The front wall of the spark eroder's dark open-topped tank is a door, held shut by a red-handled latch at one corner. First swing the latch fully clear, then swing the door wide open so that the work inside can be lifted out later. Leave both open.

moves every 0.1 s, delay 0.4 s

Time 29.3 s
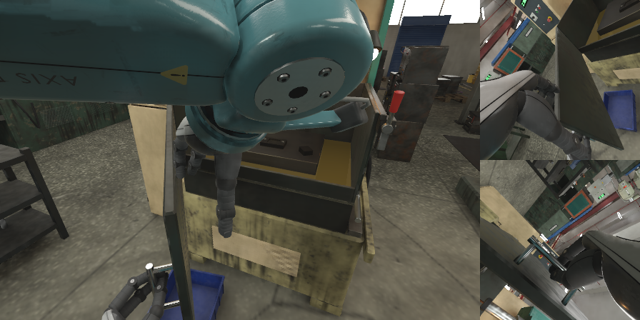C527 R462590317536491593407501536000t515544623i522550625m505546623e534602290 L488541312486599509551515415096t515512623i521394624m504394625e440494259 E478527

hold
Ri498480490
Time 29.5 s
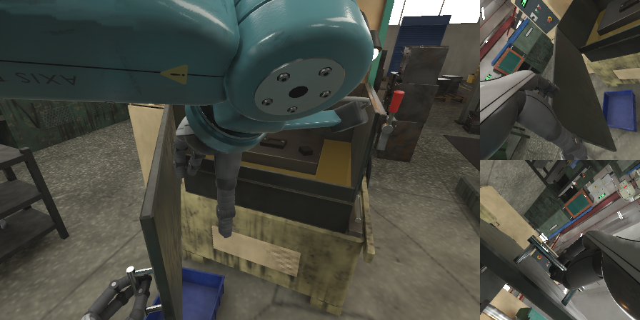C527 R456590316537490592407500537000t515544623i522550625m505546623e527600289 L488541312486599509551515415096t515512623i521394624m504394625e439494259 E478527

hold
Rt502512496i499489496m500497499 L500505500
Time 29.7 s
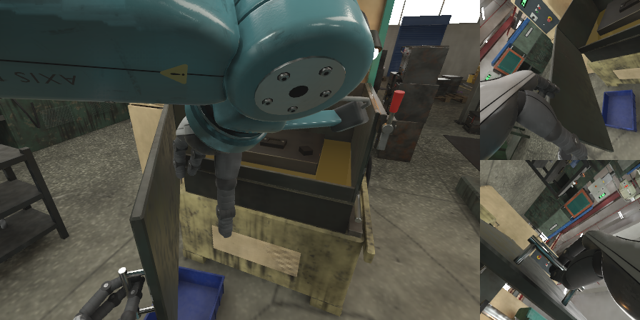C527 R454590315537491592407500538000t515544623i522551625m505546623e524599288 L488541312486599509551515415096t515512623i521394624m504394625e439494259 E478527

Rt500501500i501500500m500499500 L500514500
Rt500499500i500501500m500501500 L499521499
Rt500499499i500501499m500502499 L498522499
Rt500499499i499502499m500503499 L497521499
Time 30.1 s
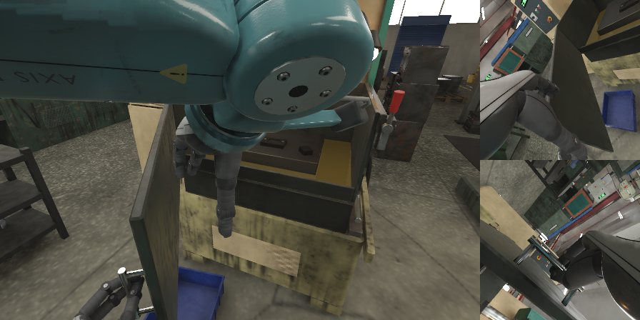C527 R454590315537491592407501537000t515544623i521551625m505546623e524599287 L488541312486599509551515415096t515512623i521394624m504394625e439494259 E478527

Rt500498500i500502500m500503500 L497519499
R499501500t500491501i500509500m500508501 L496517499
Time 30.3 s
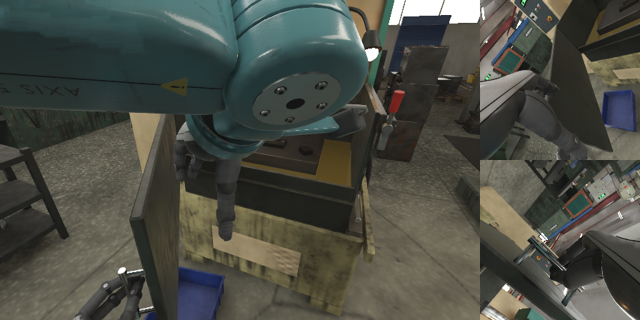C527 R454590315537491592407501537000t515543623i521552626m504546624e524599288 L488544312486599509551515415096t515512623i521394624m504394625e439495260 E478527

R498501500t499484501i500514500m500519503 L495515499
R497501496t499485501i500513500m500516502 L494513499
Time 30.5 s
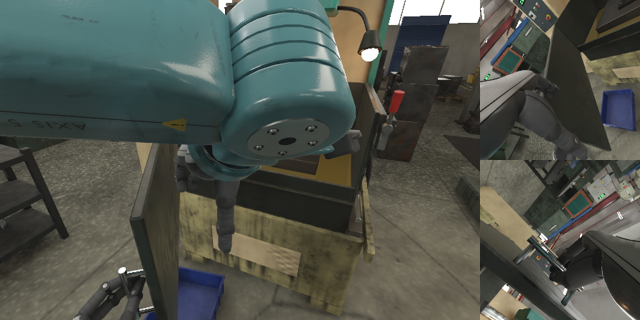C527 R454590315537491593407500537000t516542623i521553626m504547623e524599288 L487548312486599509551515415096t515512623i521394624m504394625e439497261 E478527

R495501490t500491501m500513501 L493511498e493507504
R492501481 L493508498e491509505
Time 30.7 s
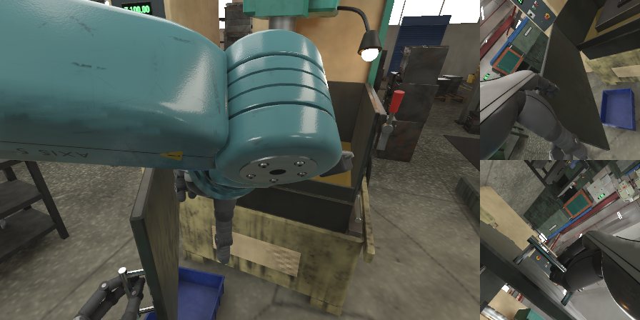C527 R454590315536491593407500537000t516541623i521554625m504549623e524599288 L487552312486599509551515415096t515512623i521394624m504394625e438498262 E478527

R489502471 L492506498e492509505
R491504466e488509472 L493504499e492507503
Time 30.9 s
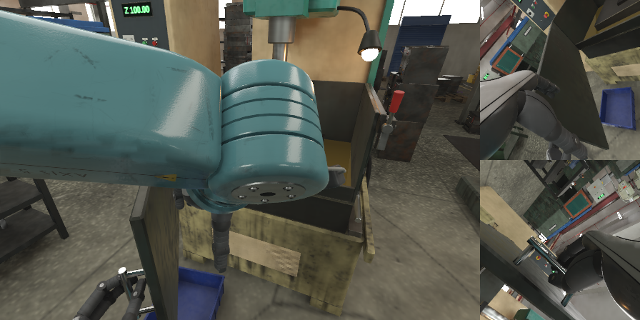C527 R454590315536490593407500537009t515534624i521561625m504556624e524599288 L486556311486599509551515415096t515512623i521394624m504394625e437499263 E478527

R497506466502499501500e498517467 L494502499
R501507469504498501500e506519468 L495501499
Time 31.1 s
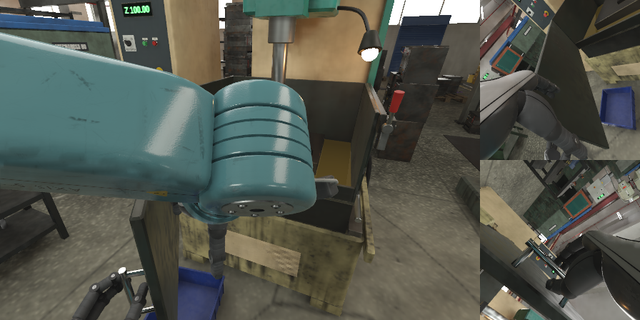C527 R453591313536490593407500537026t515526624i521568626m504566625e523600286 L484558311486599509551515415096t515512623i521394624m504394625e435500263 E478527

R502508470505497501500e506514475 L496501499
R499509474505496501500e503507486 L493501498
